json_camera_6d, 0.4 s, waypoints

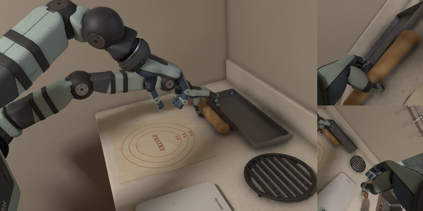R 19 -7 618, 13 87 48, 96 -23 15, 20, tips 13 24 104, 18 55 105, 3 57 105, -10 58 102. L 185 15 1120, 38 78 49, -90 45 -1, 60, tips 13 -3 105, 18 -76 106, 3 -76 104, -10 -76 102. Base. Camera 609, -13 -86 -48
{"right": {"position": [0.019, -0.007, 0.618], "rotation": [-0.243, -0.444, 0.862, 0.961, -0.232, 0.152], "gripper": 0.020, "thumb": [0.013, 0.024, 0.104], "index": [0.018, 0.055, 0.105], "middle": [0.003, 0.057, 0.105], "ring": [-0.010, 0.058, 0.102]}, "left": {"position": [0.185, 0.015, 1.120], "rotation": [0.230, 0.438, -0.869, -0.895, 0.445, -0.012], "gripper": 0.060, "thumb": [0.013, -0.003, 0.105], "index": [0.018, -0.076, 0.106], "middle": [0.003, -0.076, 0.104], "ring": [-0.010, -0.076, 0.102]}, "base": [0.000, 0.000, 0.000]}

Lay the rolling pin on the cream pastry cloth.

{"right": {"position": [0.020, -0.007, 0.619], "rotation": [-0.244, -0.444, 0.862, 0.961, -0.230, 0.153], "gripper": 0.023, "thumb": [0.012, 0.022, 0.105], "index": [0.018, 0.057, 0.106], "middle": [0.003, 0.057, 0.106], "ring": [-0.010, 0.057, 0.102]}, "left": {"position": [0.186, 0.022, 1.123], "rotation": [0.229, 0.435, -0.871, -0.902, 0.432, -0.022], "gripper": 0.035, "thumb": [0.013, -0.017, 0.105], "index": [0.018, -0.062, 0.105], "middle": [0.003, -0.063, 0.106], "ring": [-0.010, -0.061, 0.102]}, "base": [0.000, 0.000, 0.000]}
